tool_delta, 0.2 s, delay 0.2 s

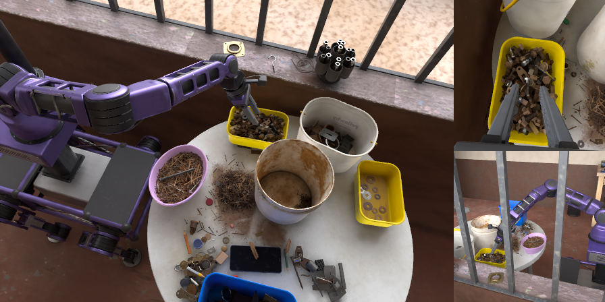R 123 931 645, 46 89 -7, -17 1 -99, 32. Camera 1042, 3 88 48, 100 -3 0

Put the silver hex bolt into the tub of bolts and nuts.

R517499428500499500548
